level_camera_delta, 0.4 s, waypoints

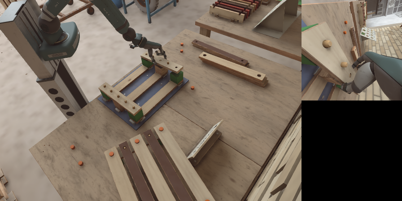R -34 774 935, 33 77 -55, 86 -1 51, 35, tips 15 12 124, 15 80 126, 7 45 63. Base. Camera 1738, -9 77 63, 99 12 0

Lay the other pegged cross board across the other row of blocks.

R498500500500500500485t500522497i502478496m500500500 B500500500
